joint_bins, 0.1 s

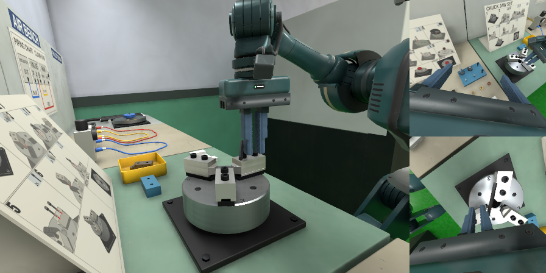R joints 121 10 -112 82 -56 80 -24, 465 -2 147, 0 1 -100, 100 -4 0, 12. L joints 56 78 -2 127 -87 90 17, 393 318 318, 76 -25 -60, -40 -91 -13, 110. Torso joints 317. Base. Camera 624 343 263, -19 -95 -24, -98 21 -6

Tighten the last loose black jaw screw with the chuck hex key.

126 129 126 121 127 130 127 28 127 129 129 128 128 128 128 255 128 128 128 128
